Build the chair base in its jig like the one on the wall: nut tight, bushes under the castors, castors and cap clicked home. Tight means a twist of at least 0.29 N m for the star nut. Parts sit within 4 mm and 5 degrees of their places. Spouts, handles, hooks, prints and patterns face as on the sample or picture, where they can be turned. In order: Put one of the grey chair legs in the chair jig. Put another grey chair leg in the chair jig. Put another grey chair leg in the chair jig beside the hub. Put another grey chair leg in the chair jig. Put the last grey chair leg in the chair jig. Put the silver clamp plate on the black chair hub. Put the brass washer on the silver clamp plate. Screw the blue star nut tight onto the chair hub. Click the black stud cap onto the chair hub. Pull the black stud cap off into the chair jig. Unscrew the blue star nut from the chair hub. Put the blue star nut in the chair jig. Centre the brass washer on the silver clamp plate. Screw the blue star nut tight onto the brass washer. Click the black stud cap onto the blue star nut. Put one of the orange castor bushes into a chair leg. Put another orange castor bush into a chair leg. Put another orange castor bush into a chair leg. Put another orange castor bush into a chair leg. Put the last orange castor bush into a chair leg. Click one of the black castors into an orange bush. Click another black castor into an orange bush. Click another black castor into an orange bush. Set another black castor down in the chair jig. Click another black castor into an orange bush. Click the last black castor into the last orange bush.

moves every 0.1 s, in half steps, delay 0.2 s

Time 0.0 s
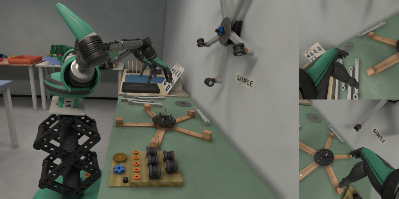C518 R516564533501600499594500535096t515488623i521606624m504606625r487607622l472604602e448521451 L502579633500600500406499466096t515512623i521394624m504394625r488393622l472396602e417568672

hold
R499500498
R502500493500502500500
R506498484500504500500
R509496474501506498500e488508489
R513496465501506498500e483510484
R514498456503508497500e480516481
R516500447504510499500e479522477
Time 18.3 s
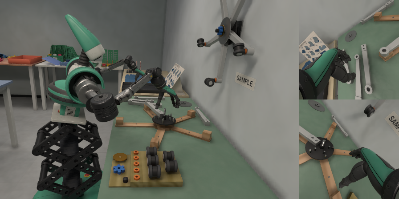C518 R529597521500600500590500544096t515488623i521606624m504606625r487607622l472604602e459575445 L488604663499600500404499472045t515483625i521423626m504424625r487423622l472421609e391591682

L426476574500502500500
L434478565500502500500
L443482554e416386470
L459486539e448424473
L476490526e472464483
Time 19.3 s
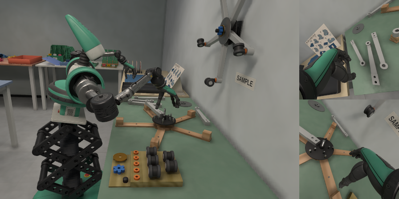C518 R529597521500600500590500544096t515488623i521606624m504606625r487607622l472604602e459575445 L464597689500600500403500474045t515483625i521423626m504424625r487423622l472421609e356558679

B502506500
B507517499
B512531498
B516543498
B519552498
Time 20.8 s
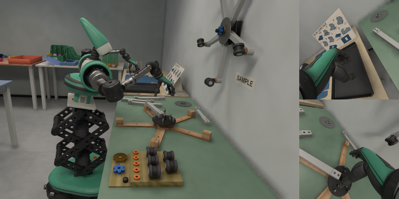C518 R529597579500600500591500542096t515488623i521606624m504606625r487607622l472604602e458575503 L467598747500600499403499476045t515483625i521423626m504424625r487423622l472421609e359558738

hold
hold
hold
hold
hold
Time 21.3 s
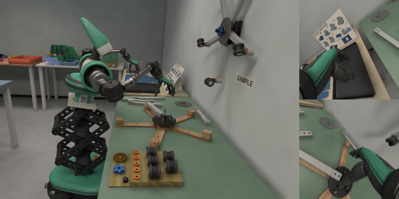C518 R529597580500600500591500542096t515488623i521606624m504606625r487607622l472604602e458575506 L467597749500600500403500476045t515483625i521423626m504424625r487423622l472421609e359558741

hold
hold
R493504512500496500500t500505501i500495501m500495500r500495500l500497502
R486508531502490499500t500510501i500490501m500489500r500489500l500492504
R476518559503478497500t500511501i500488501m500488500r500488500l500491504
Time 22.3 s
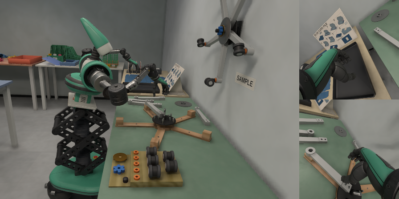C518 R523602596502600503581497559068t515505624i521588626m504589625r488589622l472593608e463580510 L467597749500600500403499476045t515483625i521423626m504424625r487423622l472421609e359558741

R458530600507462496500t502525496i500488499m500494499r500496500l500494500
R458530600507462496500t500501500i500497500m500496500r500498500l500497500
R456530600507464496500t500509498i500492499m500494499l500498500e536540558
R458530598507464496500t499491501i500503500m500499500
R458532598507464496500
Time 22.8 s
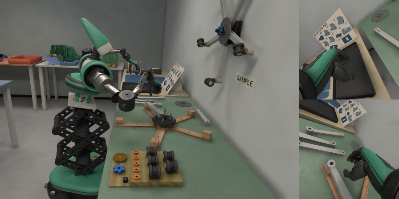C518 R513610622504600509557491582034t516527623i521574625m504577625r488578622l472580609e474593522 L467597749500600500403499476045t515483625i521423626m504424625r487423622l472421609e359558741

R458534598507464496500
R459540595505464494500i500501500
R463546588505468494500
R472554569505474496500
R481558547506484498500t500499500
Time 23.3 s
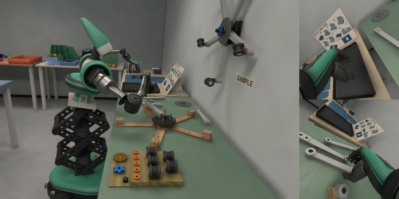C518 R502619647503599515527485595043t515518624i521576625m504576625r488577622l473579609e481603539 L467597749500600500403499476045t515483625i521423626m504424625r487423622l472421609e359558741

R490548522504492499500
R496532507
R500516500
R499506498500500500500
hold
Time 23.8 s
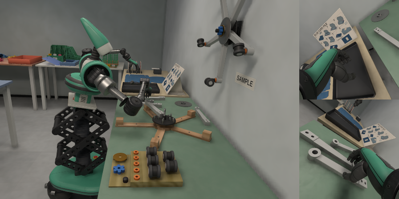C518 R498632659503598518514482597044t515517624i521576625m504576625r488577622l473579609e481609547 L467597749500600500403499476045t515483625i521423626m504424625r487423622l472421609e359558741

hold
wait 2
R500512500
R502526499
R501542498498502501500
R501548498
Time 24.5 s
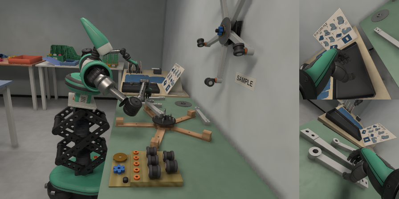C518 R498634658503598518514482597044t515517624i521576625m504576625r488577622l473579609e480610546 L467597749500600500403499476045t515483625i521423626m504424625r487423622l472421609e359558741

R500542500
R500528500
R500514500
hold
hold
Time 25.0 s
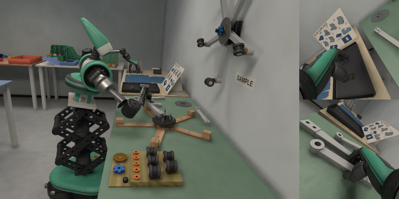C518 R499643658503598517515482597044t515517624i521576625m504576625r488577622l473579609e478613546 L467597749500600500403499476045t515483625i521423626m504424625r487423622l472421609e359558741

Rm500500501
Rt500503500i500498500m500498501r500497500l500498500
Rt500505500i500495500m500496500r500495500l500495500
Rm500495500r500495500
Rt500504500i500495500m500495500r500495500l500495500
Rt500503500i500496500m500496500r500495500l500495500
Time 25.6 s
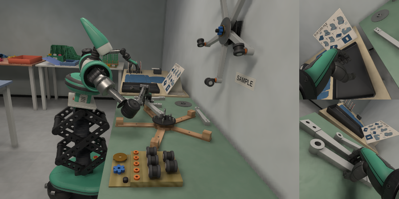C518 R499643658503598518515482597038t515521624i521573625m504574625r488574622l472576609e478613545 L467597749500600500403499476045t515483625i521423626m504424625r487423622l472421609e359558741

Rt500503500i500496500m500495500r500495500l500495500
Rt500503500i500496500m500495500r500495500l500495500
Rt500504500i500496500m500495500r500499500l500495500
Rt500499500i500496500m500495500l500495500
Rt500501500i500499500m500499500r500499500l500495500
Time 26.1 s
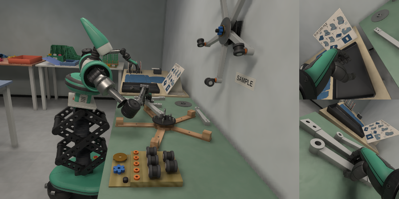C518 R499643658503599517515483597029t515523624i521567625m504567625r488567622l472568609e478613546 L467597749500600500403499476045t515483625i521423626m504424625r487423622l472421609e359558741

Rt501509498i500497499m500498499r500498499
Rt501518496i500493498m500497498r500497499
Rt502523494i500490497m500495498r500497499
Rm500494498
Ri499489497m500493498l500498500
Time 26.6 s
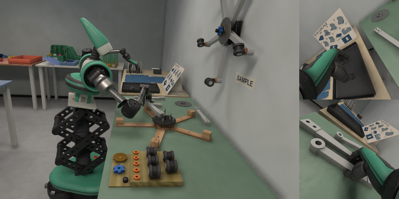C518 R499643658503599517515483597026t515525624i521565625m504566625r487566622l472563609e478613546 L467597749500600500403499476045t515483625i521423626m504424625r487423622l472421609e359558741

hold
Rt501521494l501499500
hold
R499498498
R499484498
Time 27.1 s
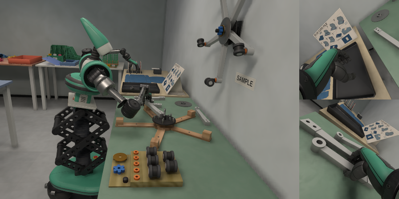C518 R499643658503598517514483597025t516525624i521565625m504565625r487566621l472562609e478613546 L467597749500600500403499476045t515483625i521423626m504424625r487423622l472421609e359558741

R500462500e513482500
R501426502
R500398500
R500382500
R499380498
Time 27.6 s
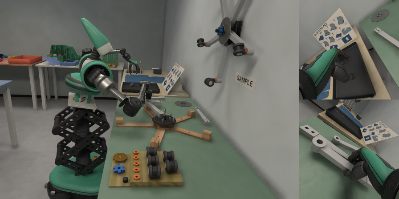C518 R499633658503598517515483597025t516525624i521565625m504565625r487566621l473562609e480610546 L467597749500600500403499476045t515483625i521423626m504424625r487423622l472421609e359558741

R501380489
R505384474501498502500
R510398449501496502500t499521494l499500500
R516416427500494500500
R520444405500492500500
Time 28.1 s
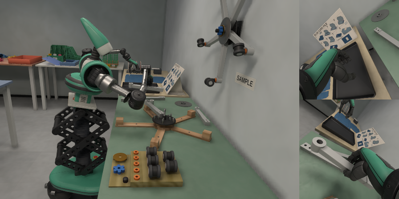C518 R499604655502598518514482597025t516525624i521565625m504565625r487566621l473562609e487600549 L467597749500600499403499476045t515483625i521423626m504424625r487423622l472421609e359558741

R522468391500490500500
R520488382500490500500e452482401
R515496379500490500500
R504500380498490501500
R498502380498492501500
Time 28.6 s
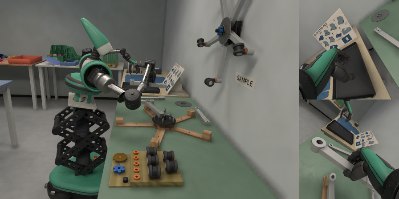C518 R503593629502598518507482598025t515525624i521565625m504565626r487566621l472562609e481593532 L467597749500600499403499476045t515483625i521423626m504424625r487423622l472421609e359558741

R492502386498492501500
R486502394500492500500
R481502406498492501500
R480502418498494501500m501493497l501500500e391344447
R480500425498496501500e403372474
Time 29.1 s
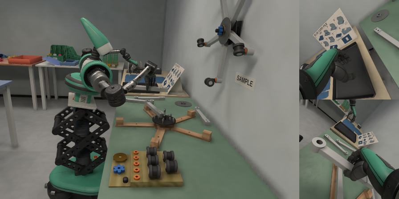C518 R501593601501598518499482598025t515525624i521565625m504565626r487566621l472562609e460581508 L467597749500600499403499476045t515483625i521423626m504424625r487423622l472421609e359558741

R479500414500496500500
R473504400500494500500
R470516390500494500500e407466494
R468534393498494501500e419490495
R471560408498494501500
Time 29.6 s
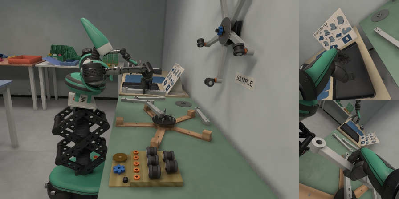C518 R495594579500598517494483598025t515525624i521565625m504565625r487566621l473562609e434552500 L467597749500600499403499476045t515483625i521423626m504424625r487423622l472421609e359558741

R479584427498494501500
R486596452
R493594475
R495576491
R497550497
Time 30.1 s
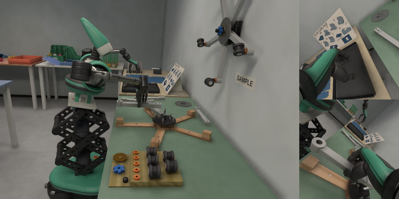C518 R489610561500598518490482598025t515525624i521565625m504565625r487566621l473562609e420551499 L467597749500600499403499476045t515483625i521423626m504424625r487423622l472421609e359558741

R498526499
R500508500498500501500
R500500500
hold
hold
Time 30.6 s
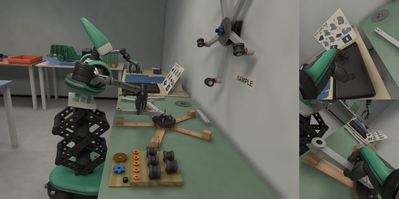C518 R488622559499599517490483598025t515525624i521565625m504565625r487566621l473562609e422552499 L467597749500600500403499476045t515483625i521423626m504424625r487423622l472421609e359558741

hold
R498498501498500499500
R499500502497498497500
R499500502497498497500
R498502501497500497500
R498508501
R498516501
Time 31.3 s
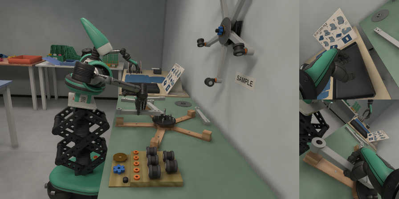C518 R488622559500599515489485598025t515525624i521565625m504565625r487566621l473562609e422552499 L467597749500600500403499476045t515483625i521423626m504424625r487423622l472421609e359558741

R498522501
R500528500
R500528500
R500524500t498521494l499500500
R500512500
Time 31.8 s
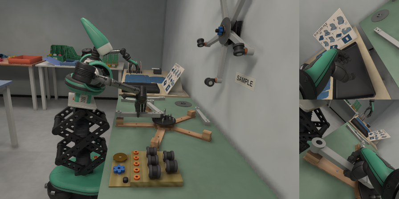C518 R488627559501599514489486598025t515525624i521565625m504565625r487566621l473562609e423553499 L467597749500600500403499476045t515483625i521423626m504424625r487423622l472421609e359558741

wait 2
R499502498t499516496i500491498m500495499r500499500
Rt500505499i500497499m500498499
Rt500499500i500501500m500501500r500501500
Rt500499500i500501500m500501500r500501500l500502500
Rt500499500i500502500m500502500r500502500l500503500
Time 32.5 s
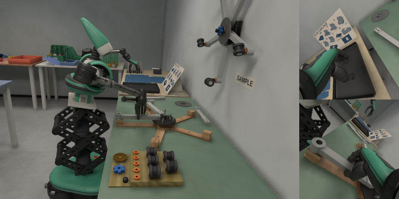C518 R488630559502599514489486598026t515524624i521565625m504565626r487566622l472562609e425553499 L467597749500600500403499476045t515483625i521423626m504424625r487423622l472421609e359558741

Rt500498500i500503500m500503500r500503500l500504500
Rt500495500i500507500m500507500r500506500l500508500
Rt500493500i500509500m500509500r500508500l501516499
Rt500496500l500513500
Ri500503500m500503500l500507500
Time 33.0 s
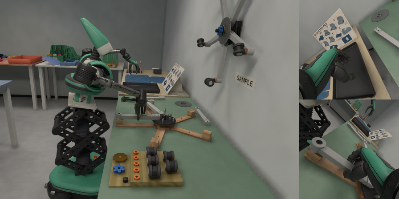C518 R488631559501599514489486598037t515520624i521571625m504572626r487572622l472569609e425553499 L467597749500600500403499476045t515483625i521423626m504424625r487423622l472421609e359558741

hold
Rl500499500
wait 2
R500496500
R501482502
R502464508
R511444530
R521432558500502500500
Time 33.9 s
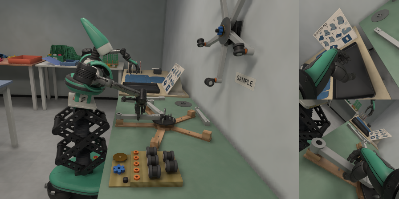C518 R488629559501599514489486598044t515517624i521576625m504576626r487576622l473579609e424553499 L467597749500600500403499476045t515483625i521423626m504424625r487423622l472421609e359558741

R532446587500504500500
R539468603501504502500
R543486610502504501500
R543494612502506499500
R542498615502506499500
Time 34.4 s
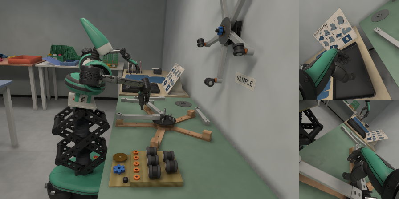C518 R494617575501599513491487599044t515517624i521576625m504576626r487576622l473579609e433557499 L467597749500600500403500476045t515483625i521423626m504424625r487423622l472421609e359558741

R543498617502506499500
R542500615502506499500
R540500615501506498500
R534500617501506498500
R529500619502506499500
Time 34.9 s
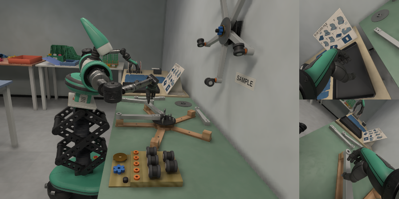C518 R506616604501599515496485599044t515517624i521576625m504576626r487576622l473579609e460579507 L467597749500600500403499476045t515483625i521423626m504424625r487423622l472421609e359558741

R521502621500506500500
R511502622499506498500
R494502621501508498500
R478502617502508499500
R457502609502508499500
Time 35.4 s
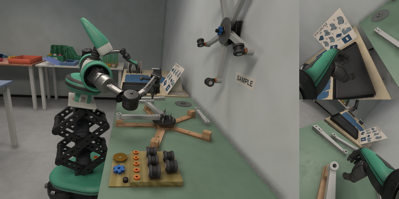C518 R513616631501599515501485599044t515517624i521576625m504576626r487576622l473579609e480594531 L467597749500600500403499476045t515483625i521423626m504424625r487423622l472421609e359558741

R438500600502508499500
R417504587502508499500e517506559
R405508574502508499500
R401522567502508499500
R407536561502508499500
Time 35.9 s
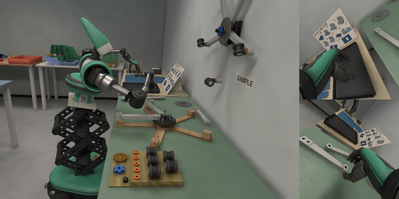C518 R501616661502599517509483598044t515517624i521576625m504576626r487576622l473579609e488598551 L467597749499600500403499476045t515483625i521423626m504424625r487423622l472421609e359558741

R430554546500506500500
R456564528500504500500
R481556512
R493538504
R500520500
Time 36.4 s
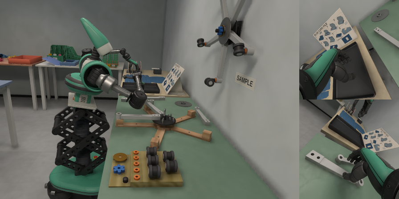C518 R483625674503599517515483597044t515517624i521576625m504576626r487576622l473579609e487605562 L467597749500600500403499476045t515483625i521423626m504424625r487423622l472421609e359558741

hold
hold
hold
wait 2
R500510500
R500524500
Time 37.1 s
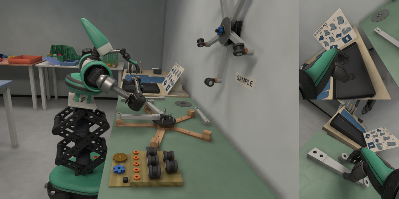C518 R481632675503598517515483597044t515517624i521576625m504576626r487576622l473579609e486607562 L467597749500600500403499476045t515483625i521423626m504424625r487423622l472421609e359558741

R500542500
R500550500
R500542500
R500526500
R499512498
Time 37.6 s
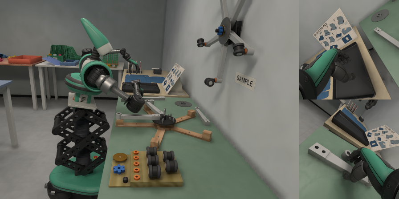C518 R481639675503599517515483597044t515517624i521576625m504576626r487576622l473579609e484610561 L467597749500600500403499476045t515483625i521423626m504424625r487423622l472421609e359558741

hold
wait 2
Rt500505500i500495500m500495500r500495500l500495500
hold
Ri500495500m500495500r500494500l500495500
Rt500504500i500495500m500494500r500495500l500495500
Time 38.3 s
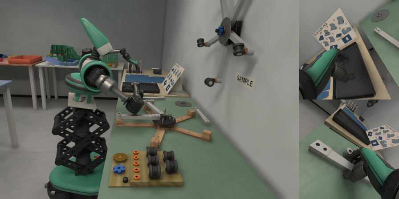C518 R481643675503599517515483597042t515518624i521575625m504575626r487575622l473578609e483611560 L467597749500600500403499476045t515483625i521423626m504424625r487423622l472421609e359558741

Rt500504500i500495500m500495500r500494500l500495500
Rt500504500i500495500m500494500r500494500l500495500
Rt500501500i500494500m500494500r500494500l500495500
Rt501504499i500498499m500499499r500499499l500494500
Rt501513497i500495498m500498498r501497499
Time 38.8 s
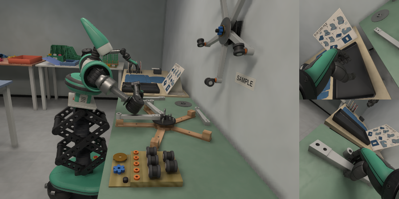C518 R481643675503599517515483597029t515524625i521567626m504567626r487567622l473569609e483612560 L467597749500600500403499476045t515483625i521423626m504424625r487423622l472421609e359558741

Rt502522494i500492497m500497498
Rt502523493i500490497m500495498
Rt501522494i500489497m500494498l500499500
hold
Rt501521494
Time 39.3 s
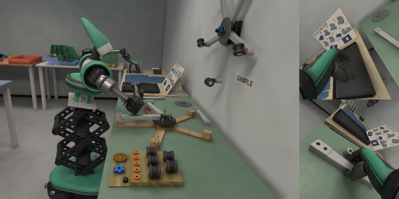C518 R481643675503599517515483597026t516525624i521566625m504566625r488566622l473564609e483612560 L467597749500600500403499476045t515483625i521423626m504424625r487423622l472421609e359558741

hold
hold
R498490501
R498474501
R500446500e514476504
R502414499e521462508
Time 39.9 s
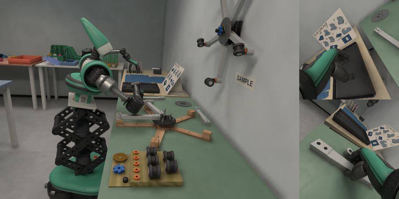C518 R481643675503599517515483597025t516526624i521566625m504566625r488565622l473563609e483611560 L467597749500600500403499476045t515483625i521423626m504424625r487423622l472421609e359558741

R505390494e526454509
R510384485501502502500e526452503
R521394465500504500500
R536408444500504500500
R549430425500506500500t499521494r500496499
